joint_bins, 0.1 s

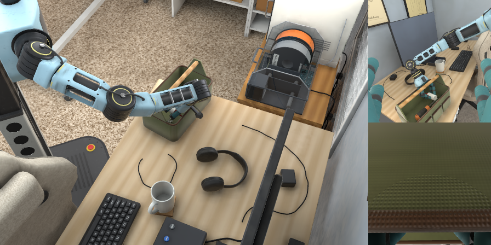R joints 57 41 -68 53 -77 90 -28, 488 -257 78, -32 47 -82, -83 -56 0, 21, tips 19 -18 131, 19 19 131, -19 19 131, -19 -19 131. L joints 53 28 -16 80 -56 92 -155, 501 117 471, -20 -98 -7, -96 21 -18, 112, tips 19 66 131, 19 -66 131, -19 -66 131, -19 66 131. Torso joints 750. Camera 156 -1197 1298, 23 56 -80, 93 -38 0

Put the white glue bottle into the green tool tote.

126 128 127 131 125 123 130 14 128 128 128 128 128 128 128 128 128 128 128 128 128 128 128 128 128 128 128 255 128 128 128 128 128 128 128 128 128 128 128 128 128
